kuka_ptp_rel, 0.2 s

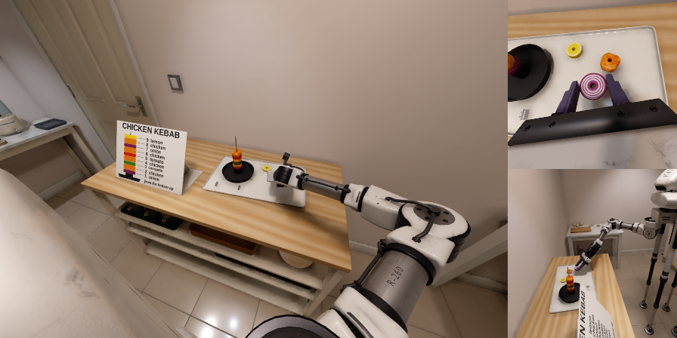R joints 31 96 -105 107 44 -47 -109, 835 254 69, 65 37 -66, 49 -87 0, 49. Torso joints 627. Base. Camera 244 43 610, 67 39 -63, 50 -86 0

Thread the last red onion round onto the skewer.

PTP_REL {A1 -2.68, A2 2.50, A3 2.48, A4 -0.42, A5 3.79, A6 -2.44, A7 -0.12}
GRIP(43.1)
